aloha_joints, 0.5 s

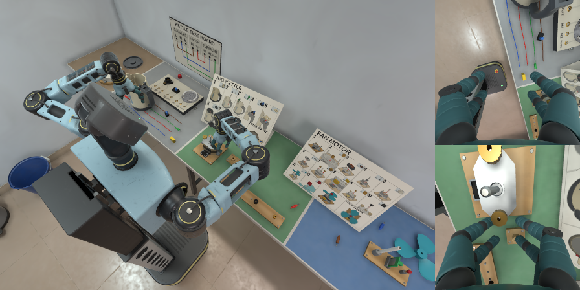R joints 89 12 -108 80 93 -73 71, 481 -15 91, -1 -1 -100, 100 -7 -1, 33, tips 17 -29 133, 19 21 131, -19 21 131, -19 -22 131. L joints 101 112 -83 134 -79 101 8, 291 401 271, 7 -5 -100, 96 -26 8, 72, tips 19 44 131, 19 -44 131, -19 -44 131, -19 44 131. Torso joints 687. Base. Camera -11 -386 1020, 43 35 -83, 66 -75 2
[1.765, 1.955, -1.442, 2.335, -1.382, 1.756, 0.136, 0.64, 0.019, 0.044, 0.131, 0.019, -0.044, 0.131, -0.019, -0.044, 0.131, -0.019, 0.044, 0.131, 1.557, 0.217, -1.879, 1.391, 1.621, -1.273, 1.234, 0.30, 0.017, -0.029, 0.133, 0.019, 0.021, 0.131, -0.019, 0.021, 0.131, -0.019, -0.022, 0.131, 0.687, 0.000, 0.000, 0.000]

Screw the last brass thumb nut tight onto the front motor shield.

[1.778, 1.953, -1.450, 2.337, -1.383, 1.762, 0.140, 0.65, 0.019, 0.044, 0.131, 0.019, -0.045, 0.131, -0.019, -0.045, 0.131, -0.019, 0.045, 0.131, 1.573, 0.219, -1.897, 1.428, 1.620, -1.249, 0.894, 0.20, 0.019, -0.017, 0.129, 0.019, 0.021, 0.131, -0.019, 0.021, 0.131, -0.019, -0.022, 0.131, 0.687, 0.000, 0.000, 0.002]
